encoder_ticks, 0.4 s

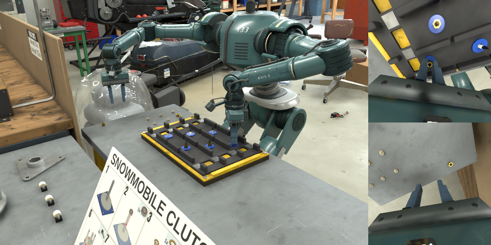R joints 94 43 -100 81 94 -83 -39, 539 -262 102, 0 0 -100, 97 -24 0, 39. L joints 105 66 -123 131 81 -72 -148, 330 259 51, 1 0 -100, -53 -85 0, 12. Torso joints 316. Base. Camera 1019 1070 585, -48 -78 -40, -84 54 -5
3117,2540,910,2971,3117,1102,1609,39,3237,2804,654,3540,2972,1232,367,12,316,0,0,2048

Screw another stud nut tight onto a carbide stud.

3116,2540,910,2971,3117,1103,1609,39,3228,2806,666,3536,2979,1228,311,27,315,0,0,2048
